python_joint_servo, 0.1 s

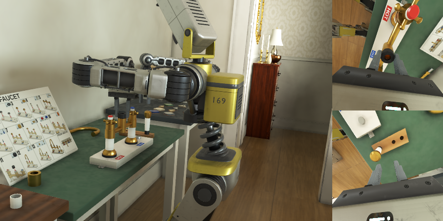R joints 95 74 -89 111 -87 95 -42, 391 -346 182, 0 0 -100, 98 -19 0, 35. L joints 93 13 -87 106 -86 93 -166, 350 -16 180, 0 0 -100, 98 19 0, 34. Torso joints 402. Base. Camera -290 1269 502, 32 -92 -20, -94 -34 6
right.servo_j([1.664, 1.291, -1.560, 1.937, -1.512, 1.659, -0.727])
right.gripper.move(0.035)
left.servo_j([1.626, 0.234, -1.515, 1.849, -1.499, 1.623, -2.901])
left.gripper.move(0.034)
torso.move(0.402)
base.move(0.000, 0.000, 0.000)

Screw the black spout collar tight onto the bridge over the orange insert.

left.servo_j([1.626, 0.235, -1.515, 1.850, -1.501, 1.623, -2.912])
left.gripper.move(0.028)
